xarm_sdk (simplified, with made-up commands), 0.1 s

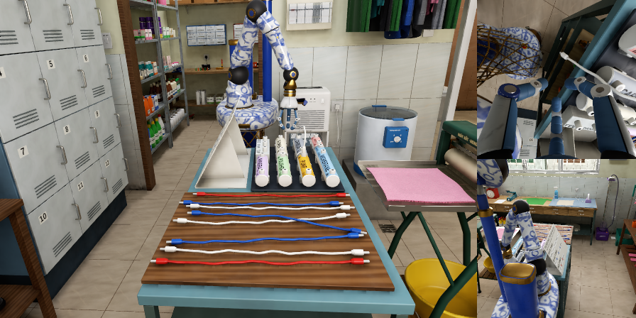R 238 257 886, 12 -4 -99, 99 -7 13, 32, tips 0 -24 146, 21 12 146, -21 12 146. Base. Camera 1814 174 1345, -92 -10 -37, -9 99 -4
arm.set_servo_cartesian([237.7, 256.6, 885.9, 172.7, 1.9, 85.4])
arm.set_gripper_position(194)
arm.move_thumb(0.0, -24.3, 146.2)
arm.move_index(20.7, 11.8, 146.3)
arm.move_middle(-21.2, 12.2, 146.4)
base.move(0.0, 0.0, 0.0)

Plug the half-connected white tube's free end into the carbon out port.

arm.set_servo_cartesian([244.6, 272.9, 869.7, 170.2, 1.4, 91.4])
arm.set_gripper_position(195)
arm.move_index(21.2, 11.8, 146.3)
arm.move_middle(-21.2, 12.3, 146.3)
base.move(0.0, 0.1, 0.0)
